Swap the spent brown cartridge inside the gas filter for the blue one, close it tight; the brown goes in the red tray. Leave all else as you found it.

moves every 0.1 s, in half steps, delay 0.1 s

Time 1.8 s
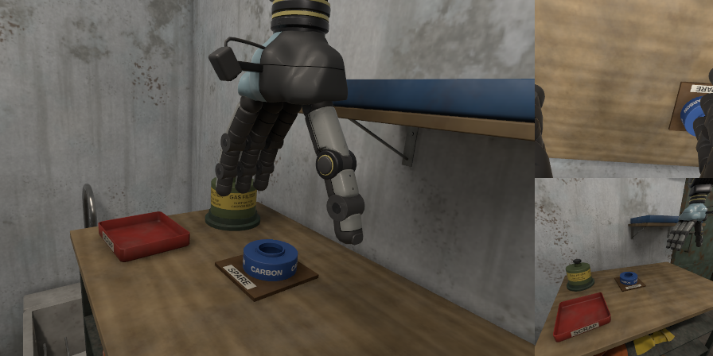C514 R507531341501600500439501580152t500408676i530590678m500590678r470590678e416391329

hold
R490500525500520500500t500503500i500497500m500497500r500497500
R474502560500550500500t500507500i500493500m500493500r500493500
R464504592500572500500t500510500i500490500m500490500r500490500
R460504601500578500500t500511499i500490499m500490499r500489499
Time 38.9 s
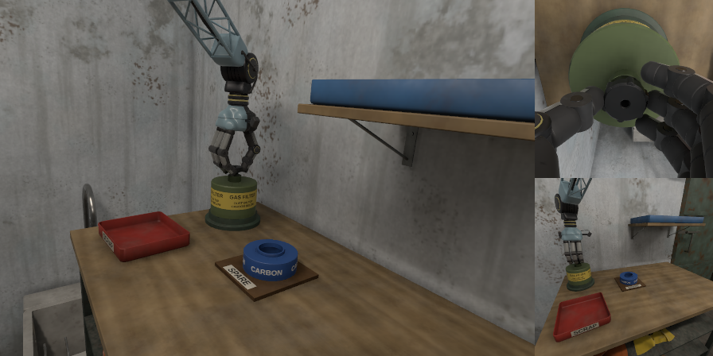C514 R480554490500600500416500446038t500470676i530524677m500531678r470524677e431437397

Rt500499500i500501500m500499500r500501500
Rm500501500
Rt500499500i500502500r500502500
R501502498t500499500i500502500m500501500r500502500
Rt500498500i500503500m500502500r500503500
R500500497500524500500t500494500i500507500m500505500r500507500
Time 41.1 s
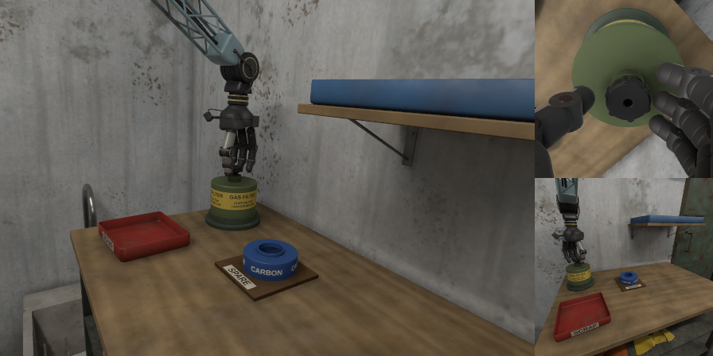C514 R479554489500600500539500592058t500458676i530539678m500540678r470540678e411432412

R499502502501602498500
R498500499500602500500
R500500500500600500500
R500500500498600499500
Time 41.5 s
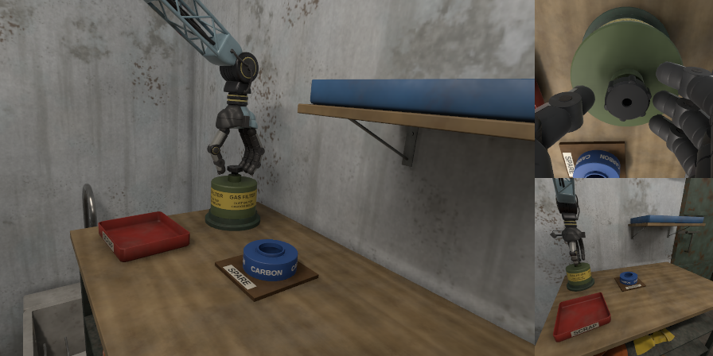C514 R479555489500600500589500545058t500458676i530539678m500540678r470540678e405433417

R499498502498600499500
R499498502500598500500e467514526
R502500501500596500500
R500502500498596499500
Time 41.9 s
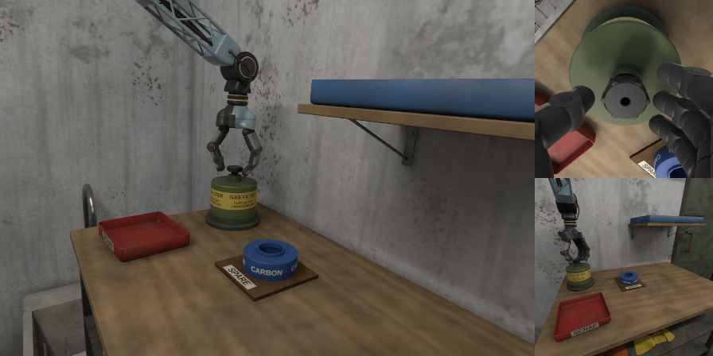C514 R479555489500600500595500470058t500458676i530539678m500540678r470540678e398437423

R502500501498596499500
R500498500500598497500
R502500501501598498500
R500500500500596500500
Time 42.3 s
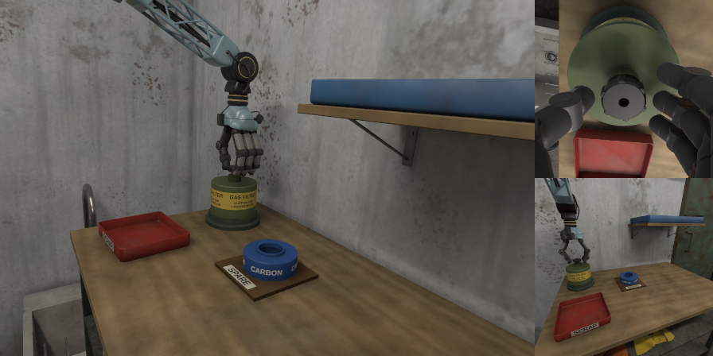C514 R479554490500600500555500417058t500458676i530539678m500540678r470540678e393439427

R503500500500596500500
R502500501498586499500
R500500500498552499500
R500500500
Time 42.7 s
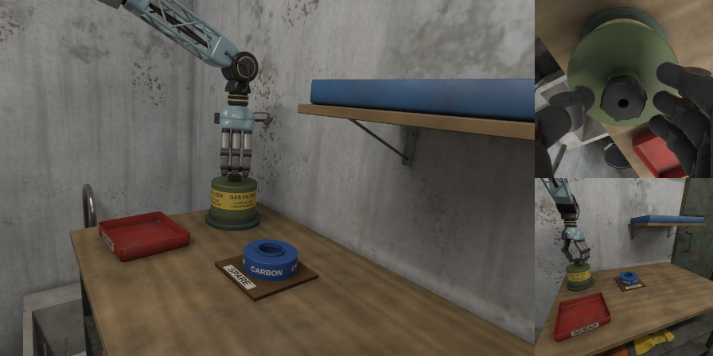C514 R479555490500600500503500400058t500458676i530539678m500540678r470540678e390442430

R501498498500502500500
hold
Rt500501500i500499500m500499500r500499500
Rt500504500i500496500m500495500r500496500
